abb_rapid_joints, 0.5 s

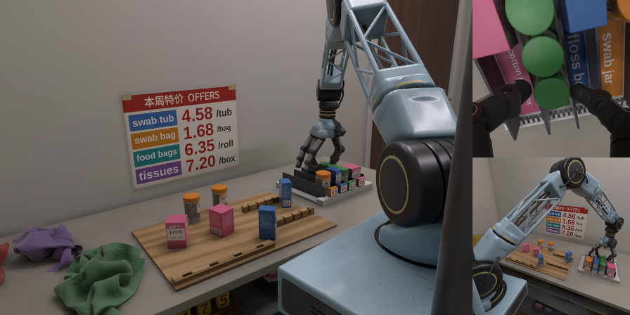R joints 34 45 -9 83 10 53 -118, 652 -491 95, 1 3 -100, 33 94 3, 45, tips 0 -35 176, 30 95 176, 0 33 178, -30 95 176. Torso joints 500. Camera -156 552 499, 76 -58 -28, -61 -79 -4
MoveAbsJ [34.3,45.2,-9.3,83.3,10.3,52.9,-117.9], vmax, fine, tool0;
g_MoveTo 44.8;
Set_thumb [0.0,-35.2,175.9];
Set_index [30.3,95.3,175.8];
Set_middle [0.0,32.9,177.8];
Set_ring [-30.3,95.2,175.7];
Set_torso [499.6];

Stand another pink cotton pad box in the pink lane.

MoveAbsJ [27.1,38.3,-14.7,89.2,12.4,54.3,-102.0], vmax, fine, tool0;
g_MoveTo 62.2;
Set_thumb [0.0,-44.1,175.8];
Set_index [30.3,123.3,157.8];
Set_middle [0.0,41.2,177.7];
Set_ring [-30.3,124.0,157.5];
